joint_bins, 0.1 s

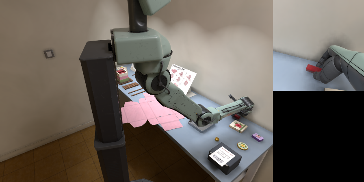R joints -12 39 54 25 -57 -2, 788 264 30, -10 39 -91, 97 25 0, 8, tips 20 35 149, 21 73 150, 8 52 87, -13 49 76. Torso joints 628. Base. Camera -63 -571 824, 11 86 -50, 99 -16 -5

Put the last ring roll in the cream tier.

128 128 132 128 124 128 0 128 128 128 128 128 128 128 128 127 128 128 128 128 128 128 128
